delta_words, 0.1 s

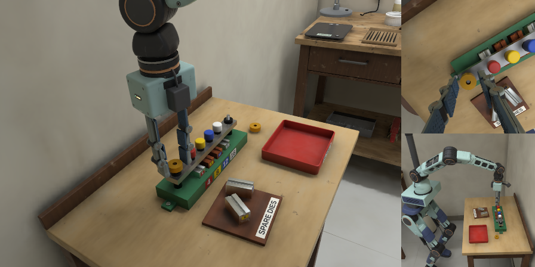R -76 368 464, 0 100 1, 75 -1 67, 40. Base. Camera 465, -4 56 83, 100 7 0

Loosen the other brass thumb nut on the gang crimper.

R cw 29 B500500500
